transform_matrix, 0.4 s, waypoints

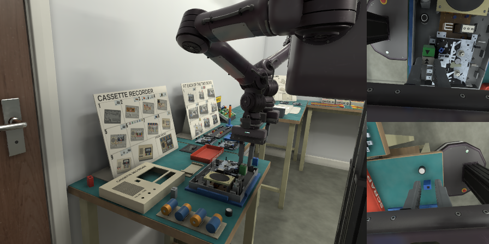R 234 -248 886, 0 0 -100, -100 3 0, 25. L 244 -43 852, 0 14 -99, 100 -1 0, 19. Base. Camera 63 758 1183, 46 -86 -24, -88 -48 3
right matrix: -0.032 -0.999 0.000 0.234 -0.999 0.032 0.004 -0.248 -0.004 0.000 -1.000 0.886; gripper: 0.025
left matrix: 0.007 1.000 0.001 0.244 0.990 -0.007 0.139 -0.043 0.139 0.000 -0.990 0.852; gripper: 0.019
base: 0.000 0.000 0.000

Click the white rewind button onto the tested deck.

right matrix: -0.032 -0.999 -0.001 0.233 -0.999 0.032 0.004 -0.248 -0.004 0.001 -1.000 0.886
left matrix: 0.015 1.000 0.001 0.244 0.991 -0.015 0.136 -0.043 0.136 -0.001 -0.991 0.852; gripper: 0.000
